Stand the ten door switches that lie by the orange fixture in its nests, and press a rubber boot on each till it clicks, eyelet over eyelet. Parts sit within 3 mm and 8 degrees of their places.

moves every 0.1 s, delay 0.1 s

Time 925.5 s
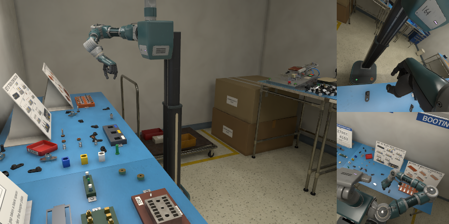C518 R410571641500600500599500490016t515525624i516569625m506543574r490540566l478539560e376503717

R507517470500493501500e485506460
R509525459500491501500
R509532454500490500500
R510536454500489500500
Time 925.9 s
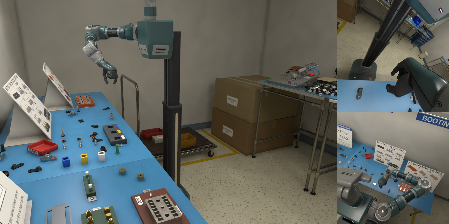C518 R412579628499600500600501499016t515525624i516569625m506543574r490540566l478539560e371505702

R509537456500490500500
R509538458500490501500
R508539459499491501500
R507536463499492500500
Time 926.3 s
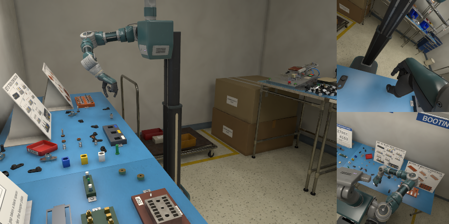C518 R415595609500600501599500515016t515525624i516569625m506543574r490540566l478539560e370516677

R506532469499493500500
R505525478500494501500
R503519485500496501500
R502513492
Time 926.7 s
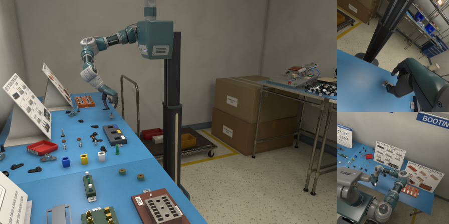C518 R417608597500600501597500524016t515525624i516569625m506543574r490540566l478539560e375526660

R501509498
R501505500
R501503500
hold
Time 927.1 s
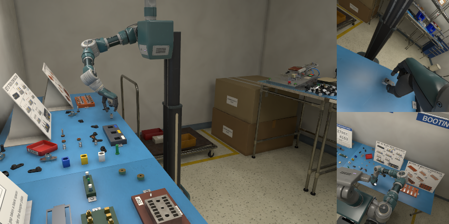C518 R418612596500600500597500525016t515525624i516569625m506543574r490540566l478539560e377529657

hold
hold
R501508500499499500500
R501516500499498500500
R502516500
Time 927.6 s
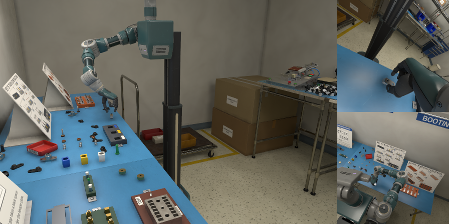C518 R417613596500600500597501525016t515525624i516569625m506543574r490540566l478539560e377529657

R501510499
R501505500
hold
hold
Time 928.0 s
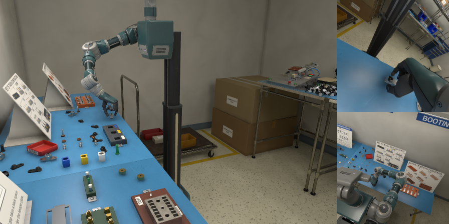C518 R418618596500600499596500526016t515525624i516569625m506543574r490540566l478539560e379532656

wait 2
Rt500503500i499497500
Rt500505500i499495500
Rt500505500i500495500
Rt500505500i500494500
